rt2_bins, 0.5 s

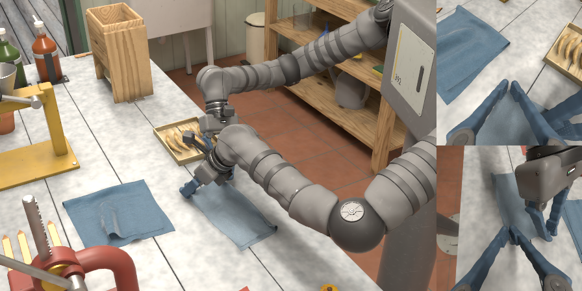R 538 -30 892, -3 63 -78, 92 33 23, 1. L 638 -2 879, 48 -39 -79, -63 -78 0, 6. Camera 640 1046 1701, -7 -83 -55, -99 10 -3

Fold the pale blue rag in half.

0 134 130 148 133 117 128 255 128 128 128 128 128 128 239
